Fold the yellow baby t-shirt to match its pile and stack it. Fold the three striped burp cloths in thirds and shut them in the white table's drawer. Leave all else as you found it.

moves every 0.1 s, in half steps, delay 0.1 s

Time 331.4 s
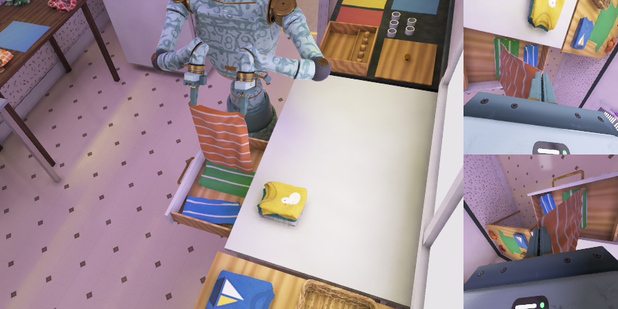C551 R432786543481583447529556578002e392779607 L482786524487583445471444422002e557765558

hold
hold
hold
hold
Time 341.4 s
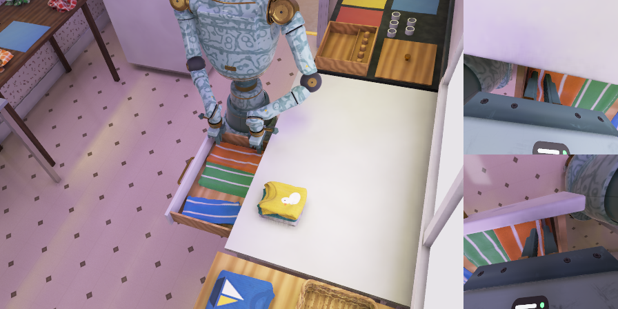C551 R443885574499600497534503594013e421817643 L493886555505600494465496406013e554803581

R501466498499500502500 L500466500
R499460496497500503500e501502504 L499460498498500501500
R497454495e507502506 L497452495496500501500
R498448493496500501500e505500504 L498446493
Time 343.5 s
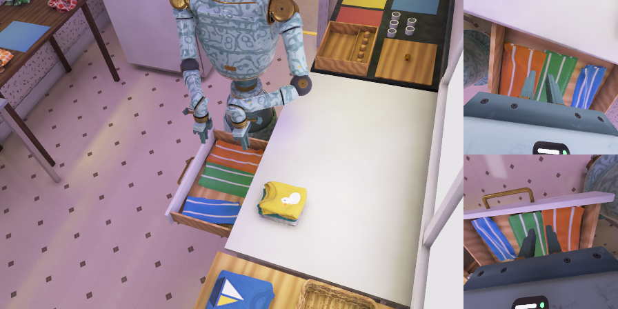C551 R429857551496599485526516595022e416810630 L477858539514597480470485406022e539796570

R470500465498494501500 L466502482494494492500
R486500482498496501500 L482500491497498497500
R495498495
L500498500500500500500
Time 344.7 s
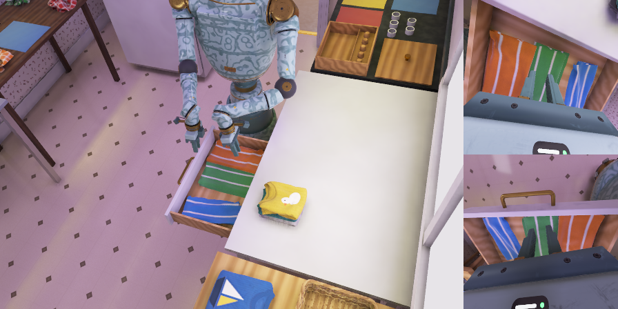C551 R422858541496598483520518596022e415806623 L469858532522595477473483405022e526795567

R500500500 B519503502
B521504502
B523504502
B526504502
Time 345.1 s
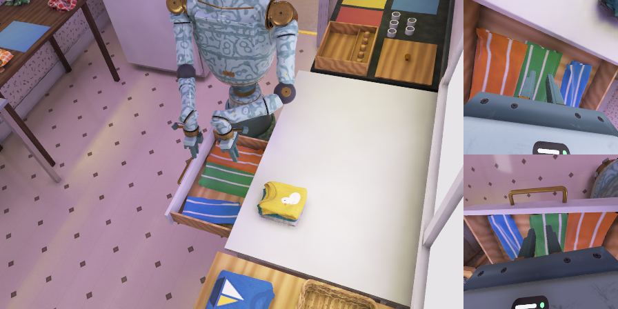C551 R421858532496598483520518596022e414806615 L468858523522595477474483405022e524795560

B527504502
B527504502
B528504502
B528504503
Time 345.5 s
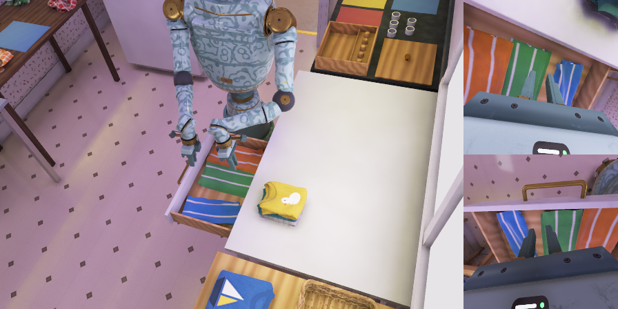C551 R419858519496598483519518597022e411806600 L466858511522595477475483405022e522795546

B527504503
B525504502
B523504502
B521504502
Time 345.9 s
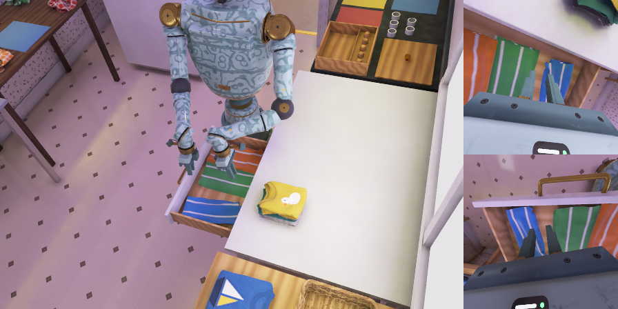C551 R417858508497598483518518597022e409806589 L464858500522595477475483405022e520795535

B519503502
B516503501
B513502501
B509501501
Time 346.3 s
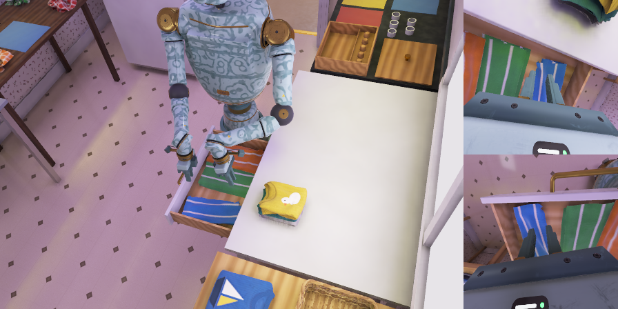C551 R417858501497598483518518597022e408806583 L463858493523595477476483405022e520795530

B506501500
hold
hold
L501500502
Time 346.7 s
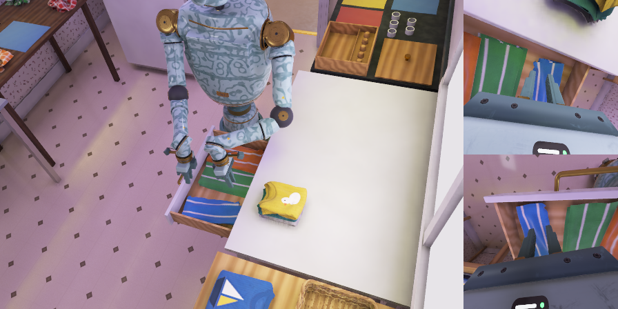C551 R416858499497598483518518597022e407806580 L463858491523595477476483405022e519795527

hold
hold
hold
R500502500 L500502500
R499512502e500514500 L499512502e499518502
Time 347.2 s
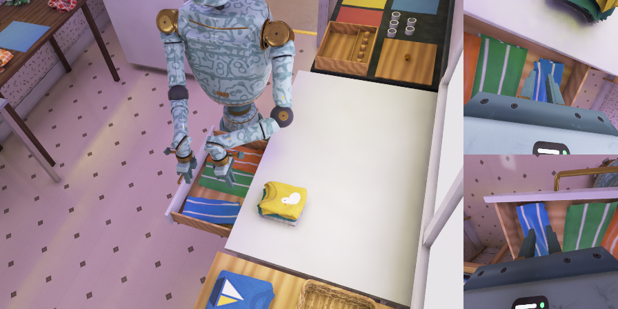C551 R416858499497598483518518597022e407806580 L463858491523595477476483405022e519795527

R501530502e498534499 L499530502e501542504
R501548502e498548499 L500546500e501558504
R501554498e501550498 L500554500e499560504
R500550500e499550498 L500550500e499556502
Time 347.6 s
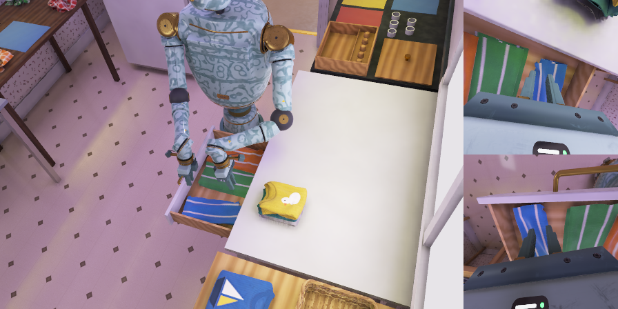C551 R416866499497598483518518597022e407815580 L463866491523595478476483404022e519806528

R499542502e496548499 L500542500500500500500e500554500
R499536502e494548498 L500536500e502552501
R500528500e493546496 L500530500e502552499
R500514500e491536495 Le502540499
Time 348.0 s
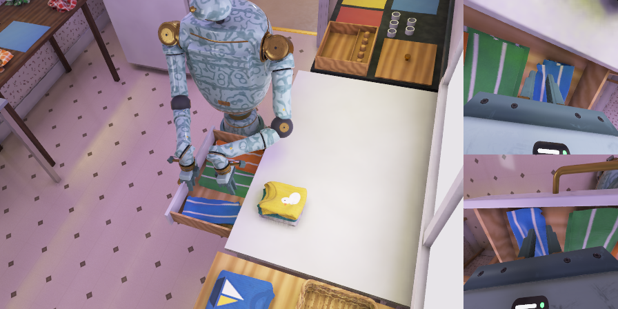C551 R416874499497598483518518597022e407823580 L463874491522595478476483404022e519814528

hold
hold
hold
R500502500
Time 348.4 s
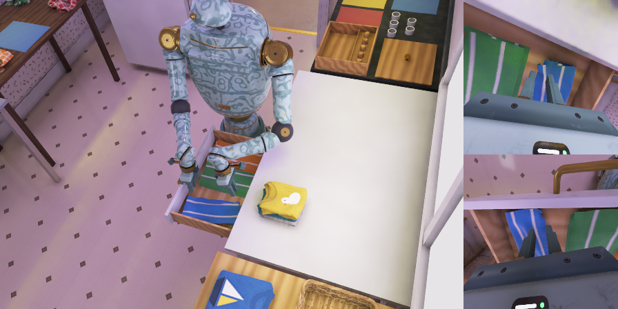C551 R416875499497598482518518597022e405827580 L463876491522595478476483404022e520819528

R500502500500500500503 L500502500500500500503
R500508500 L498508499
R502518501 L496518499499502502500
R502532499 L495530496499504504500
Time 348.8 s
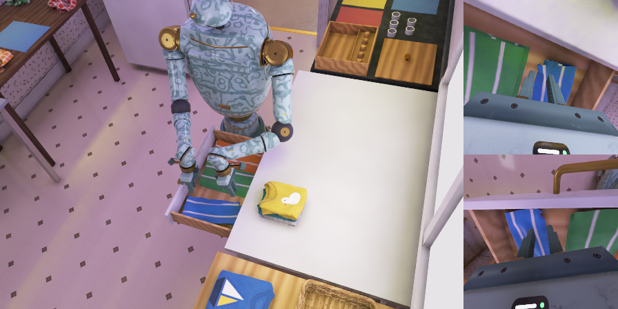C551 R416876499497598483518518597025e406827580 L463877491523595478476483404025e519819528

R503542497500502500500 L493540496499504504500
R505546497 L491544495501504504500
R505548497500502500500 L490544493501504504500
R503540497 L491538493501502504500
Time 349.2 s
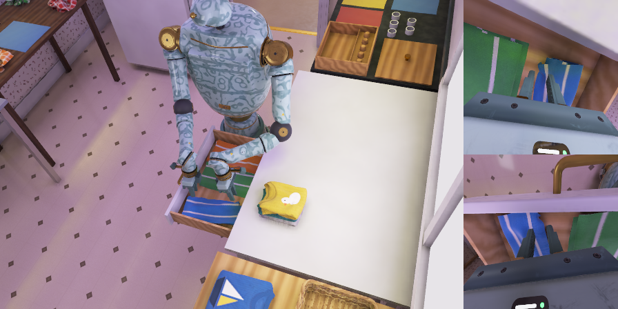C551 R417885498497598483519517597025e409827579 L462885490520595477474483405025e518820530

R502528499 L495528496499502504500
R502514501 L498516499499502502500
R502506501
hold
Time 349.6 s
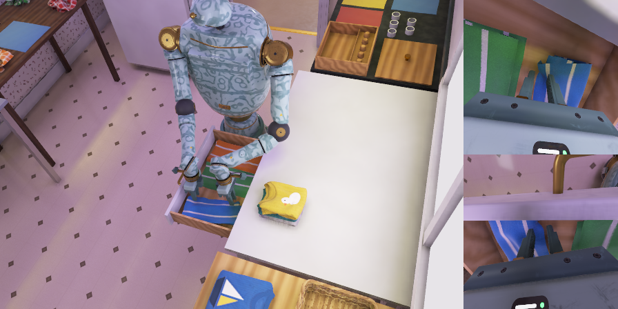C551 R418891498496598483519517597025e411826578 L460891489517596477472483406025e516821530

hold
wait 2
R499502502 L499502504
R499506502 L498504506
R501508502 L500506506
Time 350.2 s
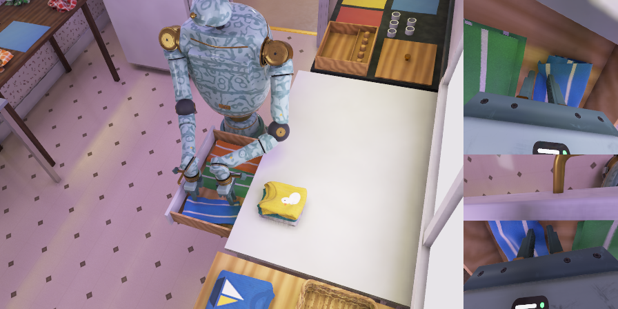C551 R417892498496598483519518597025e412826578 L460891490517596477472482406025e516821530

R502506501 L501506504
hold
hold
hold
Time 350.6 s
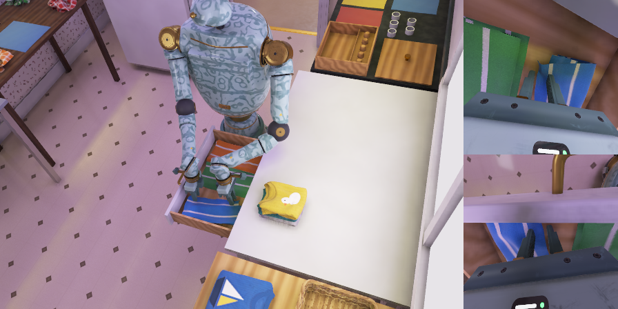C551 R418893498496598483519517597025e412826578 L460893490517596477472482406025e516821531

L500500500
L500502500
L500504500
hold
hold
R502504501
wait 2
R502504501501500498497 L500504500499500502497
R502502501
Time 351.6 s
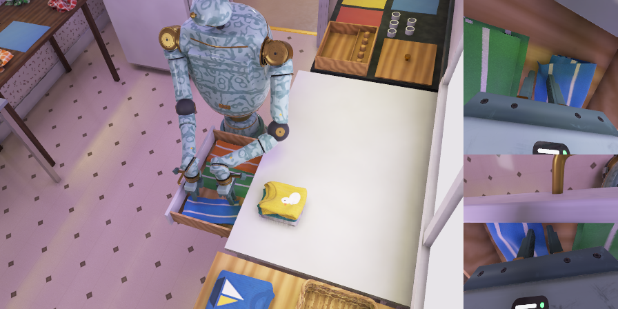C551 R418893498496598483519517597025e412826578 L460893490517596477472483405025e515821531

R500502500500500500497 L501502498500500500497
hold
R500502500500500500497 L501502498500500500497
hold
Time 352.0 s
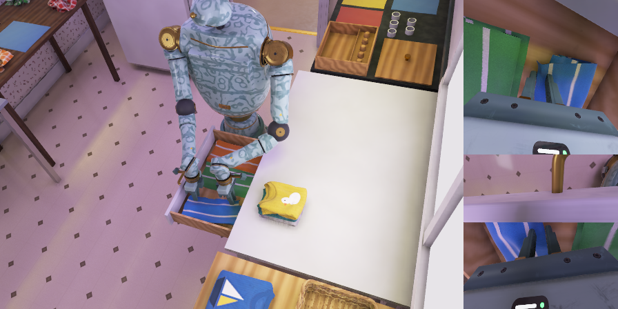C551 R418893498497599483519517597020e412826578 L460893491517596478472483405019e516821531

R500502500500500500497 L500502500500500500497
hold
R499502502500500500497 L500502500499500502497
hold
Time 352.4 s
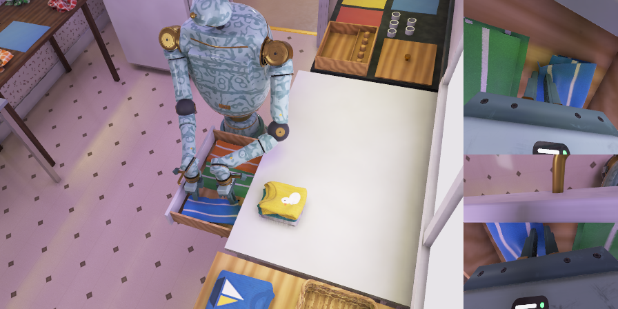C551 R418893498497599483519517597015e412825578 L460893490517596478472483405014e515821531

R499504502500500500497 L500502500498500499497
hold
L500502500500500500497
hold
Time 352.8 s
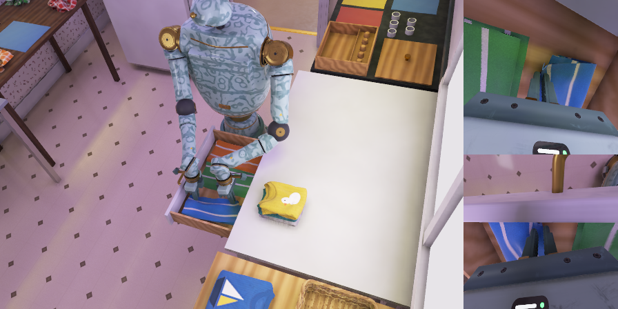C551 R418893498497598483519517597012e412826578 L460893490517596477472482406006e516821531

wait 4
L500504500
hold
L500502500
hold
hold
hold
R500504500502500501494
R500504500502500501494
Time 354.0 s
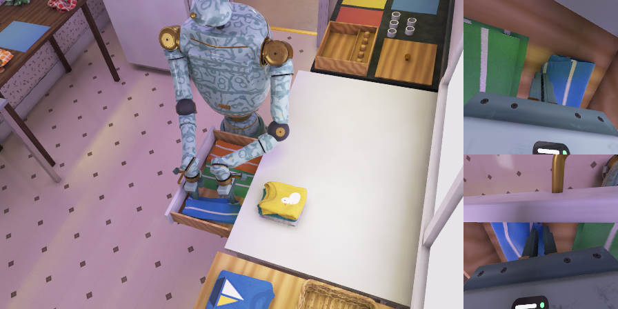C551 R418893498497598483519517597012e412825578 L460893490517596477472483406002e516821531

R499502502500500500495
R499502502500500500495
R498504501500500500495
hold
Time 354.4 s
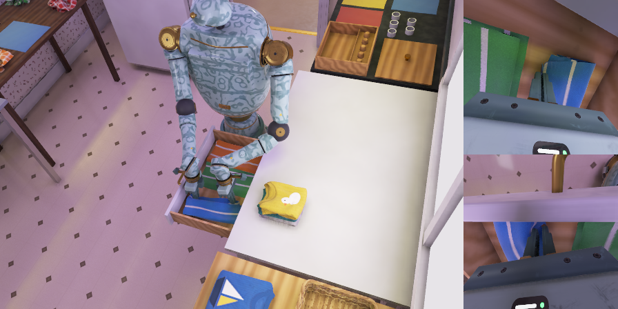C551 R418893498496598483519517597008e412826578 L460893490517596477472483406002e516821531

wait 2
R498494499 L501494498
R499486498 L499486496498500501500
R498474493498500501500 L498474493
R498466491496502501500 L498466491496498501500
